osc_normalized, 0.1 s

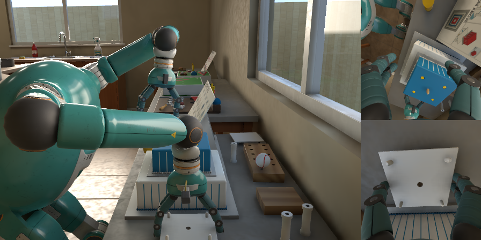R 469 -381 36, 0 0 -100, -100 -2 0, 126, tips 0 -75 145, 12 70 146, -12 70 146. L 378 -26 224, -12 -5 -99, 92 36 -13, 102, tips 0 60 146, 12 -58 147, -12 -59 148. Base. Camera 474 -1049 474, -2 97 -26, 100 2 -2

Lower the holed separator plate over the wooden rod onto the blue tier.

[0.000, 0.000, 0.000, 0.000, 0.000, 0.000, -0.95, 0.000, 0.006, 0.006, 0.000, 0.000, 0.000, 0.000, 0.000, 0.000, 0.000, 0.000, 0.000, 0.000, 0.000, 0.000, -0.97, 0.000, 0.009, -0.002, 0.000, 0.000, 0.000, 0.000, -0.011, -0.002, 0.000, 0.000, 0.000]
